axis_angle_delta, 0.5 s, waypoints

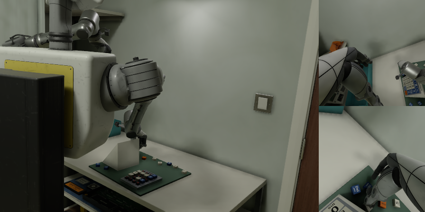R 772 45 36, -1 1 -100, 99 -12 -2, 13, tips 16 30 122, 18 72 123, 7 47 80, -11 44 72. L 591 162 493, 0 0 -100, -100 0 0, 104, tips 9 10 133, 25 -112 135, 6 -113 135, -11 -113 131. Base. Camera -667 -537 621, 93 30 -20, 32 -94 7

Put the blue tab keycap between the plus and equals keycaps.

right position: 0.0 0.1 -1.1; rotation: -0.28 -0.23 -0.93 2.8; gripper: 1.3; thumb: 0.0 0.0 0.0; index: 0.1 0.0 0.0; middle: 0.0 0.0 0.0; ring: 0.0 0.0 0.0
left position: 0.0 -0.1 0.0; rotation: 0.73 -0.61 -0.31 0.1
base: 0.0 0.0 0.0
